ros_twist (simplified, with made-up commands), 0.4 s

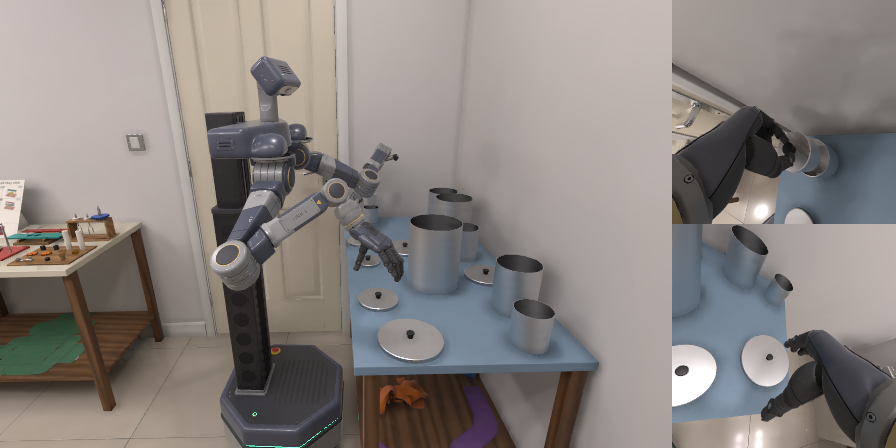R 373 -341 944, 0 0 -100, 94 -34 0, 96, tips 15 -12 123, 21 106 124, 4 106 125, -13 107 122, -28 104 102. L 384 599 934, -2 -1 -100, 55 -84 0, 6, tips 15 -32 124, 16 -63 125, 7 -45 62, -10 -42 56, -22 -42 51. Base. Camera 324 -1205 1378, -6 94 -33, 100 6 -3

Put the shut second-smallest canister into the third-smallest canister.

right_twist: {linear: {x: 0.000, y: 0.000, z: 0.000}, angular: {x: 0.00, y: 0.00, z: 0.00}}
right_gripper: {position: 0.096}
right_thumb: {thumb_x: 0.000, thumb_y: 0.000, thumb_z: 0.000}
right_index: {index_x: 0.000, index_y: 0.000, index_z: 0.000}
right_middle: {middle_x: 0.000, middle_y: 0.000, middle_z: 0.000}
right_ring: {ring_x: 0.000, ring_y: 0.000, ring_z: 0.000}
right_little: {little_x: 0.000, little_y: 0.000, little_z: 0.000}
left_twist: {linear: {x: 0.010, y: 0.001, z: -0.071}, angular: {x: 0.00, y: 0.00, z: 0.00}}
left_gripper: {position: 0.000}
left_thumb: {thumb_x: 0.003, thumb_y: -0.001, thumb_z: 0.000}
left_index: {index_x: 0.000, index_y: 0.000, index_z: 0.000}
left_middle: {middle_x: 0.000, middle_y: 0.000, middle_z: 0.000}
left_ring: {ring_x: 0.001, ring_y: -0.004, ring_z: -0.001}
left_little: {little_x: 0.000, little_y: 0.000, little_z: 0.000}
cmd_vel: {linear: {x: 0.000, y: 0.000}, angular: {z: 0.000}}
